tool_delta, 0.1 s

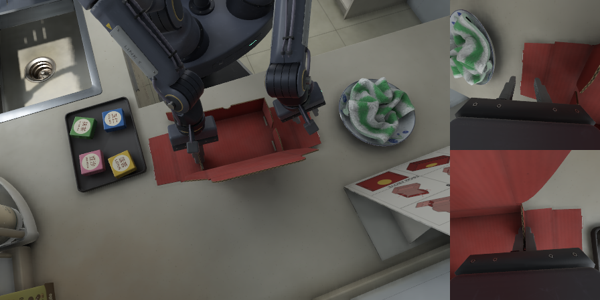R -66 731 252, 8 94 -32, -97 0 -25, 2. L 221 703 363, 43 90 11, -87 44 -23, 39. Base. Camera 748, 0 94 35, 100 0 0

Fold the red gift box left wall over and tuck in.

R497500511500497500498 L482464519480500500498 B500500500
